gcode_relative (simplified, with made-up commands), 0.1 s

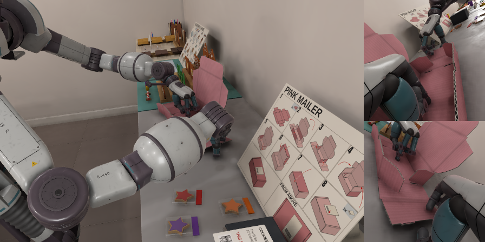R 740 -129 7, 10 20 -97, 41 89 22, 26, tips 24 26 133, 25 90 135, 8 55 93. L 675 122 18, 16 -28 -95, -56 76 -32, 0, tips 29 -52 101, 26 -56 152, 9 -54 93. Base. Camera 518 -1003 571, 10 89 -45, 99 -15 -9

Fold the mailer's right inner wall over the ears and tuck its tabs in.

T1 G91 G1 X-3.4 Y10.8 Z2.2 A0.0 B-0.5 C1.0 S25.5
